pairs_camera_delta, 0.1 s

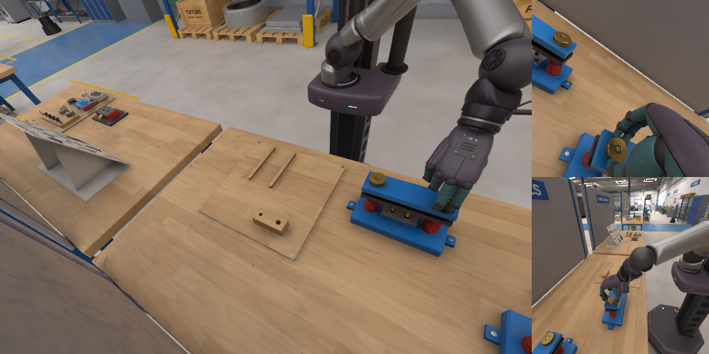R 356 41 483, 18 65 74, -65 64 -41, 26, tips 15 26 124, 24 68 125, 6 67 125, -10 41 57, -22 41 52. Base. Camera 575, -17 -66 -73

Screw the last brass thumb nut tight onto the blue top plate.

position x=-1 y=+0 z=-1 rotation rx=+5.7 ry=+21.6 rz=+25.0 grip=-15 thumb thumb_x=+1 thumb_y=+16 thumb_z=-4 index index_x=-1 index_y=-6 index_z=-2 middle middle_x=+0 middle_y=-8 middle_z=-3 ring ring_x=-1 ring_y=+1 ring_z=-1 little little_x=+0 little_y=+0 little_z=+0 | base forward=+0 left=+0 turn_left=+0.0
